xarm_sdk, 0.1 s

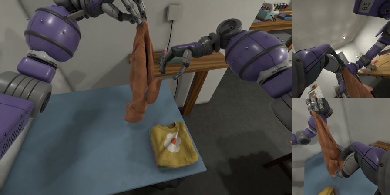R 543 -17 255, -62 42 -66, 54 84 3, 43, tips 15 18 124, 21 76 125, 4 76 125, -13 76 121. L 521 80 427, -15 -82 -55, 10 54 -84, 0, tips 12 -48 122, 22 -47 125, 3 -48 126, -13 -47 122. Base. Head 8 48. Camera 152 11 544, 66 9 -74, 14 -99 0
right.set_servo_cartesian([543.3, -17.4, 255.5, 177.2, -48.3, 149.4])
right.set_gripper_position(382)
right.move_thumb(15.0, 17.7, 124.4)
right.move_index(21.3, 75.6, 125.2)
right.move_middle(4.3, 76.1, 125.1)
right.move_ring(-12.7, 76.4, 121.5)
left.set_servo_cartesian([521.2, 80.2, 427.3, -123.4, 0.0, 169.7])
left.set_gripper_position(0)
left.move_thumb(11.9, -48.3, 121.8)
left.move_index(21.7, -46.9, 124.5)
left.move_middle(2.9, -48.3, 125.8)
left.move_ring(-12.6, -47.1, 121.8)
base.move(0.0, 0.0, 0.0)
head.move(8.0, 47.9)

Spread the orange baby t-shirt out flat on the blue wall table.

right.set_servo_cartesian([539.0, -34.8, 257.8, 175.1, -45.0, 146.9])
right.move_thumb(14.9, 17.4, 124.0)
right.move_ring(-12.1, 76.7, 121.8)
left.set_servo_cartesian([536.2, 71.8, 408.2, -128.1, 0.1, 171.7])
left.move_thumb(21.2, -82.9, 98.8)
left.move_index(17.8, -22.8, 110.5)
left.move_middle(5.7, -33.9, 117.4)
left.move_ring(-12.6, -47.0, 121.8)
